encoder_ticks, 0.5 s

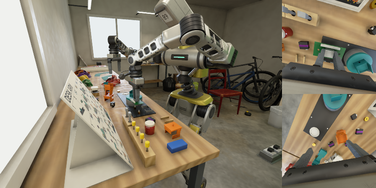R joints 82 85 -60 116 -81 110 -88, 331 -390 211, 1 0 -100, 86 50 1, 110. L joints 113 -3 -116 89 -64 66 66, 385 -69 99, 0 0 -100, -27 -96 0, 27. Torso joints 380. Base. Camera 796 471 352, -60 -73 -32, -77 64 -1
2981,3020,1367,3371,1132,3296,1047,110,3330,2016,729,3063,1314,2796,2794,27,380,0,0,2048

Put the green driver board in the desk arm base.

2981,3021,1367,3372,1132,3295,1047,110,3283,1968,699,3063,1271,2742,2824,0,380,0,0,2048
